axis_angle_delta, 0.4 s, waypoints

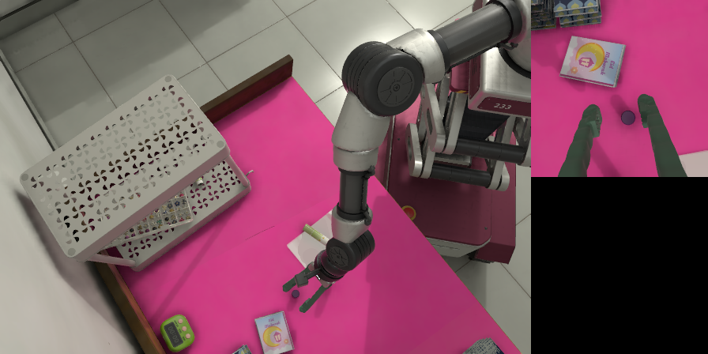R 575 -393 482, 33 -30 -89, -65 -76 2, 44. Camera 709 -444 1632, -34 -6 -94, -18 98 0

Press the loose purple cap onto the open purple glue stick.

position: -1.5 0.5 -0.7; rotation: 0.36 0.45 0.82 9.2
